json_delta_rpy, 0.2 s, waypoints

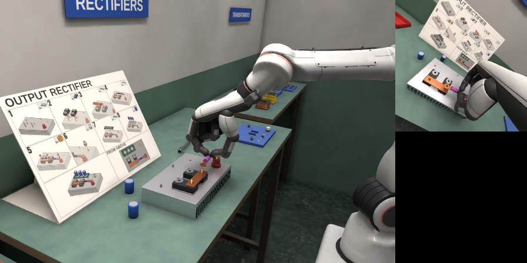R 494 216 96, 1 -1 -100, 100 5 1, 0, tips 24 52 154, 26 79 157, 9 64 89, -15 60 80, -31 59 73. Base. Camera 155 950 476, 43 -83 -36, -87 -48 6

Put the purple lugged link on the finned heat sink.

{"arm": {"position": {"x": -0.6, "y": 0.4, "z": -4.6}, "rotation": {"roll": 0.2, "pitch": 0.0, "yaw": 0.1}, "thumb": {"thumb_x": 1.2, "thumb_y": 10.8, "thumb_z": -4.5}, "index": {"index_x": 2.0, "index_y": -9.8, "index_z": -4.9}, "middle": {"middle_x": 0.0, "middle_y": 0.0, "middle_z": -0.1}, "ring": {"ring_x": -0.3, "ring_y": 0.5, "ring_z": -0.3}, "little": {"little_x": 0.8, "little_y": -0.5, "little_z": 0.4}}, "base": {"forward": 0.1, "left": 0.0, "turn_left": 0.0}}
